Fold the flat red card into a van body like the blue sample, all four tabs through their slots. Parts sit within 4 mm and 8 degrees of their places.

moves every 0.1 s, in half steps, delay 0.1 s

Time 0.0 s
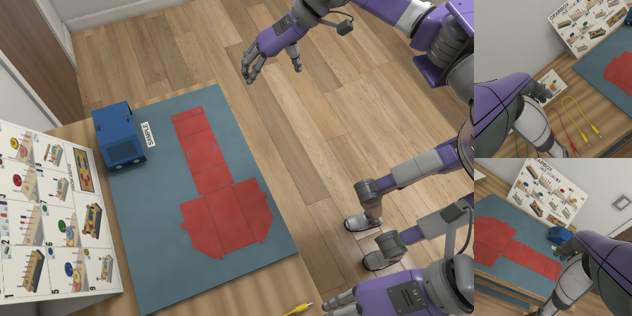C562 R519655383500600500403500475096t515488623i521606624m504606625r487607622e566644451 L547652262500600500597500524096t515512623i521394624m504394625r487393622e623643229

hold
B500499501
B500497504
B500493507
B501489511
B501485515
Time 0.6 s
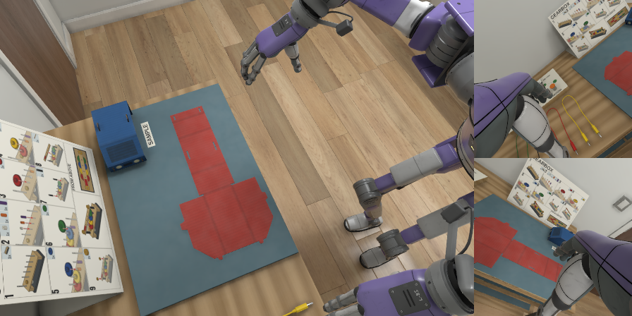C562 R518655382500600500403500474096t515488623i521606624m504606625r487607622e563644451 L548652262500600500597500526096t515512623i521394624m504394625r487393622e624643231

B502482518
B502479521
B502476525
B502473528
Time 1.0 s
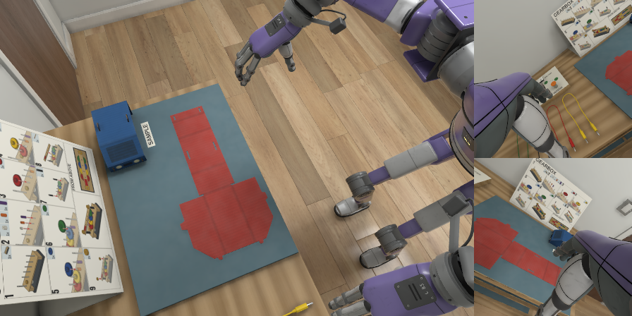C562 R514655382500600500405500469096t515488623i521606624m504606625r487607622e555644454 L551652264500600500595500531096t515512623i521394624m504394625r487393622e629643238

B502471530
B503468533
B503467535
B504464538
